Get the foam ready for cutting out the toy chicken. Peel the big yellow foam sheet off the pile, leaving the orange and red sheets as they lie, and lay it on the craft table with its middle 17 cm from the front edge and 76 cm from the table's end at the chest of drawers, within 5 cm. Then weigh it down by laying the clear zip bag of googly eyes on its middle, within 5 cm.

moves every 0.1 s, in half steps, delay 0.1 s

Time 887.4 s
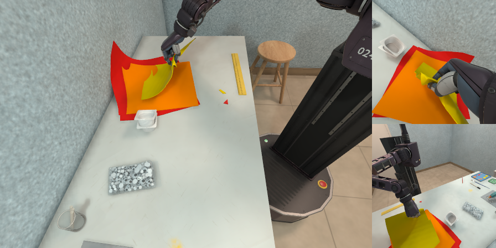C553 R480602399507599487400508506000t514535602i514542603m506538553r492536547l482535543e552546446

R501450498e500450500
R501452498e500450500
R501450498e500450500
R501450498e500450500
R501448498e500450500
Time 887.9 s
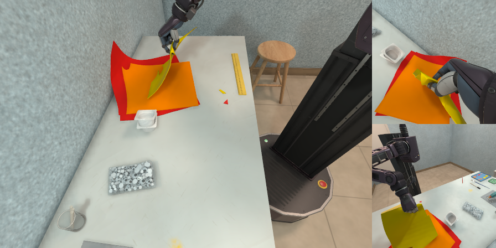C553 R480590399507599487400508506000t514535602i514542603m506538553r492536547l482535543e552534446

R501450498e500448500
R501452498e500448500
R502452496e500450500
R502452496e500450500
R501458498e498450499
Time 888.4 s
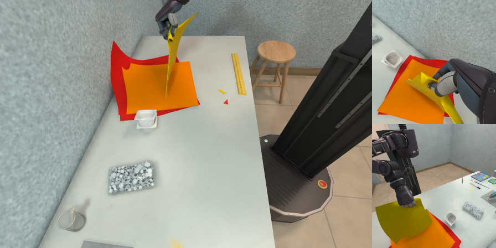C553 R480578399507599487400508506000t514535602i514542603m506538553r492536547l482535543e552521446

R501470498e498460499
R501484498e498478499
hold
hold
hold
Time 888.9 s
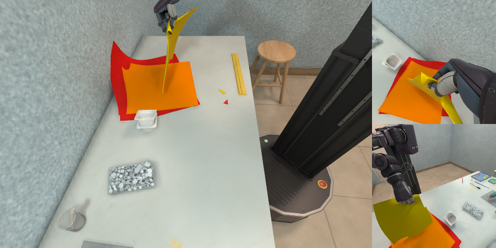C553 R480573399507599487400508506000t514535602i514542603m506538553r492536547l482535543e551513445

hold
hold
hold
R511496485498494504500
R520492474496488505500
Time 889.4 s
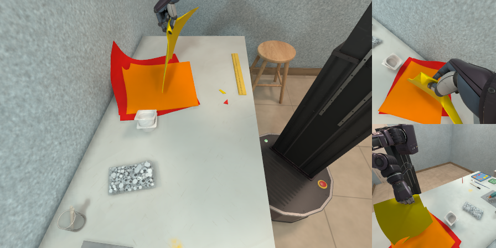C553 R480573398507599487400507506000t514535602i514542603m506538553r492536547l482535543e551513446

R526492470495486506500
R523492473496488505500
R514496482
hold
hold
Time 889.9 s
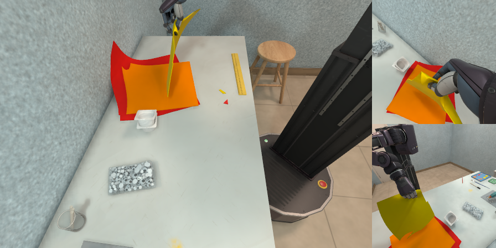C553 R484571393504599485400504497000t514535602i514542603m506538553r492536547l482535543e554513447

hold
hold
hold
hold
hold
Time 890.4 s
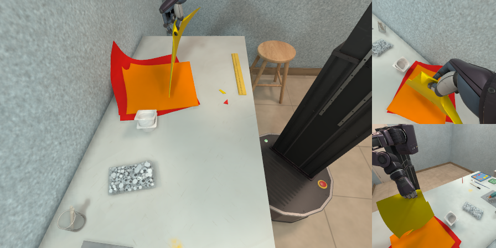C553 R484571393504599484400504497000t514535602i514542603m506538553r492536547l482535543e554513447

hold
hold
hold
hold
hold
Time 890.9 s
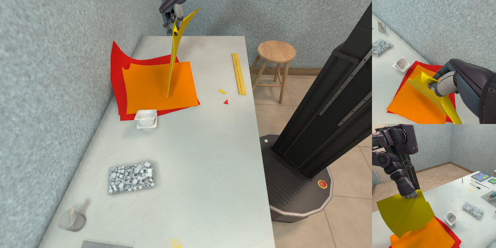C553 R484571393504599484400504497000t514535602i514542603m506538553r492536547l482535543e554513447

hold
hold
hold
hold
hold
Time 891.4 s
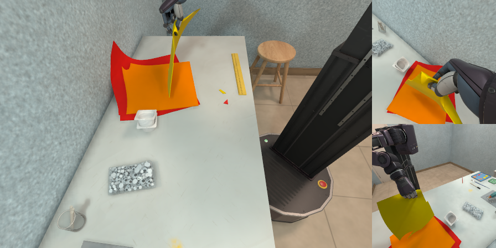C553 R484571393504599484400504497000t514535602i514542603m506538553r492536547l482535543e554513447

hold
hold
hold
hold
hold
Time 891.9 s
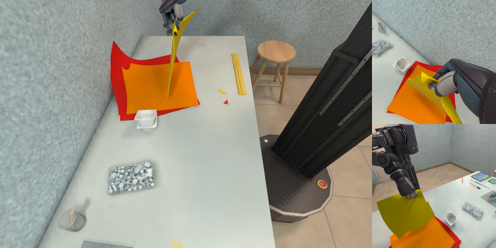C553 R484571393504599484400504497000t514535602i514542603m506538553r492536547l482535543e554513447

hold
hold
hold
hold
hold
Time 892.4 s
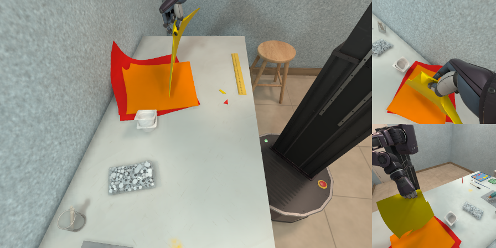C553 R484571393504599484400504497000t514535602i514542603m506538553r492536547l482535543e554513447

hold
hold
hold
hold
hold
